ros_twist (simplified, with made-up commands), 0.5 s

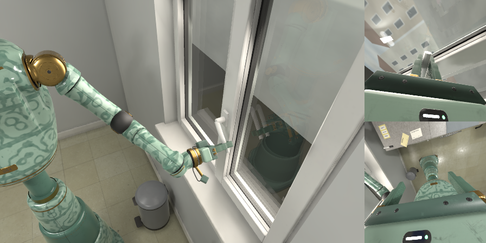R 352 20 1646, 0 0 -100, 0 -100 0, 110. L 390 734 1353, 3 100 3, -71 4 -70, 17. Camera 871 331 2030, -67 31 -68, 43 90 -2

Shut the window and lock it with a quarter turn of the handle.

right_twist: {linear: {x: 0.004, y: 0.004, z: -0.001}, angular: {x: 0.00, y: 0.00, z: 0.00}}
right_gripper: {position: 0.110}
left_twist: {linear: {x: -0.061, y: -0.005, z: -0.030}, angular: {x: 0.00, y: 0.73, z: 0.00}}
left_gripper: {position: 0.000}
